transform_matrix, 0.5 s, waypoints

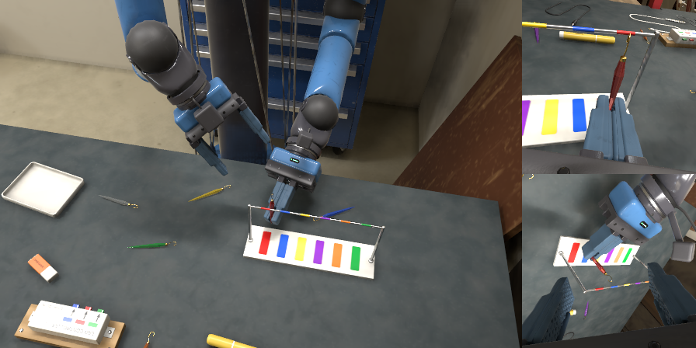R 439 -54 990, 29 54 -79, -27 84 47, 80. L 493 -6 862, 76 -53 -38, -57 -82 0, 4. Base. Camera 971 -100 1575, -63 9 -77, 15 99 0
right matrix: -0.919 -0.271 0.287 0.439 -0.080 0.841 0.535 -0.054 -0.386 0.469 -0.794 0.990; gripper: 0.080
left matrix: 0.310 -0.571 0.760 0.493 -0.213 -0.821 -0.530 -0.006 0.927 0.002 -0.376 0.862; gripper: 0.004
base: 0.000 0.000 0.000

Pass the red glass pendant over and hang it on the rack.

left matrix: 0.303 -0.540 0.785 0.509 -0.208 -0.842 -0.498 -0.018 0.930 -0.012 -0.368 0.863; gripper: 0.006
